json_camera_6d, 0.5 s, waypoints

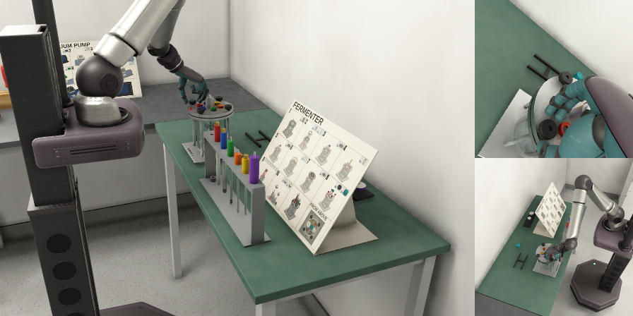R -160 -210 1634, 0 90 43, 93 -16 32, 34, tips 16 22 124, 24 70 126, 6 71 125, -10 41 63, -21 39 57. Base. Camera 711, 0 -90 -43
{"arm": {"position": [-0.160, -0.210, 1.634], "rotation": [-0.355, -0.399, 0.845, 0.935, -0.156, 0.319], "gripper": 0.034, "thumb": [0.016, 0.022, 0.124], "index": [0.024, 0.070, 0.126], "middle": [0.006, 0.071, 0.125], "ring": [-0.010, 0.041, 0.063], "little": [-0.021, 0.039, 0.057]}, "base": [0.000, 0.000, 0.000]}

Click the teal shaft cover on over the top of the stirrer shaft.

{"arm": {"position": [-0.161, -0.223, 1.630], "rotation": [-0.348, -0.407, 0.845, 0.938, -0.149, 0.314], "gripper": 0.032, "thumb": [0.015, 0.022, 0.124], "index": [0.024, 0.070, 0.126], "middle": [0.006, 0.070, 0.125], "ring": [-0.010, 0.040, 0.066], "little": [-0.021, 0.039, 0.059]}, "base": [0.000, 0.000, 0.000]}
